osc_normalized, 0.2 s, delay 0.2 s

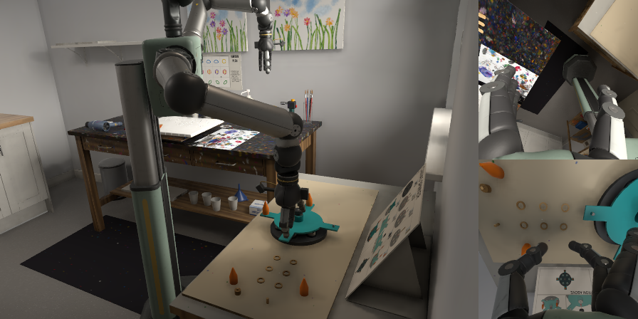R 401 -500 941, 1 2 -100, 38 93 2, 33, tips 0 -26 145, 23 101 130, 0 25 146, -23 101 131. L 425 387 1311, 0 0 -100, 0 -100 0, 126, tips 0 76 145, 23 -74 147, 0 -74 147, -23 -74 147. Base. Camera 267 -1434 1491, 0 94 -33, 100 -2 -5

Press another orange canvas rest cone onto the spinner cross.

[0.048, -0.255, -0.110, 0.000, 0.000, 0.000, 0.47, 0.000, 0.000, 0.000, 0.000, 0.000, 0.000, 0.000, 0.000, 0.000, 0.000, 0.000, 0.000, 0.000, 0.000, 0.000, 0.000, 0.000, 0.000, -1.00, 0.000, 0.000, 0.000, 0.000, 0.000, 0.000, 0.000, 0.000, 0.000, 0.000, 0.000, 0.000, 0.000, 0.000, 0.000]
